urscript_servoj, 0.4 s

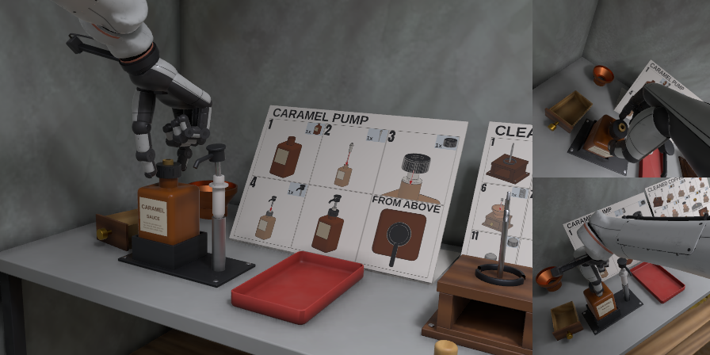R joints -5 -6 112 -28 46 16, 601 26 183, 0 1 -100, 97 -24 -1, 34, tips 21 28 177, 21 105 178, 9 62 105, -14 57 94, -30 56 84. Torso joints 395. Camera -331 -546 400, 90 37 -22, 38 -92 2
servoj([-0.0809, -0.1023, 1.9528, -0.4949, 0.8069, 0.2778])
rq_move(191)
set_thumb([0.021, 0.028, 0.177])
set_index([0.021, 0.105, 0.178])
set_middle([0.009, 0.062, 0.105])
set_ring([-0.014, 0.057, 0.094])
set_little([-0.030, 0.056, 0.084])
set_torso([0.395])

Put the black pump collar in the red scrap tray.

servoj([-0.2388, -0.0028, 1.8510, -0.9772, 1.1998, 0.9536])
set_index([0.021, 0.104, 0.179])
set_ring([-0.014, 0.058, 0.093])
set_little([-0.029, 0.056, 0.084])
